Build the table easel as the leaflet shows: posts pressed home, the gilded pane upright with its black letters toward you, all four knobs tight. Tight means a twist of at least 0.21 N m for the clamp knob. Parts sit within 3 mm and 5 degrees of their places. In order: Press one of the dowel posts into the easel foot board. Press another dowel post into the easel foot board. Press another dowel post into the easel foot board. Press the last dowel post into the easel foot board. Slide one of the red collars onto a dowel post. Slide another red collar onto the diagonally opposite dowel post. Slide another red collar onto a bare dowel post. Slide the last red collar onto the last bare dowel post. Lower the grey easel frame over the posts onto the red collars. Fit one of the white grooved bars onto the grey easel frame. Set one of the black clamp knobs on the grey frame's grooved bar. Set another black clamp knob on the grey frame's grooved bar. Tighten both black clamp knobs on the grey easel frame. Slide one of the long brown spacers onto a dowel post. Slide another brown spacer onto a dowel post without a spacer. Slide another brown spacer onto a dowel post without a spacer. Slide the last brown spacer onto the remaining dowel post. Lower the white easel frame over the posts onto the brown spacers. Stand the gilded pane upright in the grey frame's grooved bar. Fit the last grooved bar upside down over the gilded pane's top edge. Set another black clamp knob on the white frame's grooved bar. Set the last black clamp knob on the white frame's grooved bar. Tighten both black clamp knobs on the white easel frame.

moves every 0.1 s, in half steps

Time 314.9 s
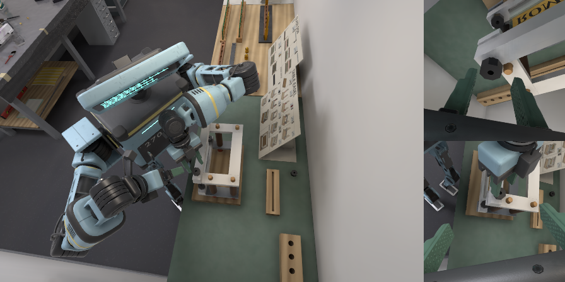C559 R452662315525583550590461520109e383671271 L469692338522594474578500563044e516645400

R497504497483498520500 L578478523500486500500
R497504497489498512500e504474505 L615514520500474500500
L630528517500460500500
L630530517500450500500
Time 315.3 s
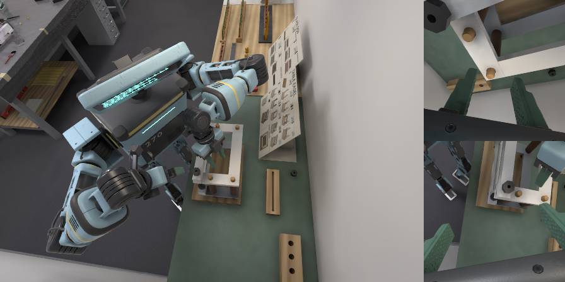C559 R451662314518588544592469523109e385665272 L494694342527594479561500579044e525648412

L627536519502444499500
L624542517502442499500
L622552518500442500500e519526530
L618560519499440498500
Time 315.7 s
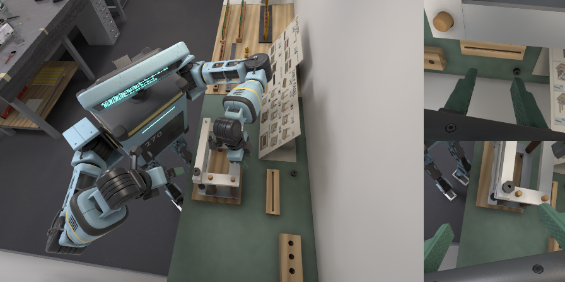C559 R451662314518588545592469523109e385665272 L517703346532594492527499596044e531655421

L612566519499440498500
L605578517500442500500
L600584514499442498500
L596588515499442498500
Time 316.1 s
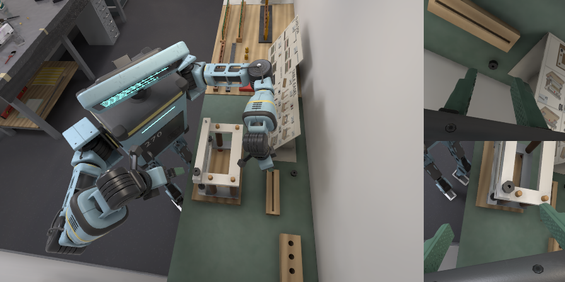C559 R451662314518588545592469523109e385665272 L543722350533594509476499597044e534664422

L592588514499444498500
L592588514500444500500
L589588513500444500500
L583584511499448498500
